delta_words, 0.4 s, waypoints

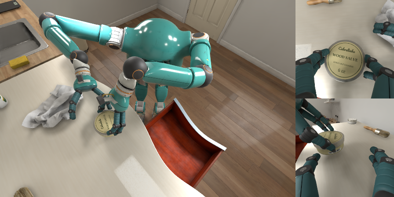R -205 525 264, 30 34 -89, -94 -6 -34, 125, tips 0 -72 146, 12 71 147, -12 71 146. L -132 506 213, -46 80 -38, -58 6 82, 89, tips 0 56 145, 12 -46 147, -12 -55 146. Camera 1695, 4 85 53, 100 -4 0

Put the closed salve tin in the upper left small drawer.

R left 19 up 30 cw 7 close 1t500501500i500500500m500500500 L right 92 up 13 near 20 ccw 1 close 15t500471498i500523497m500523500
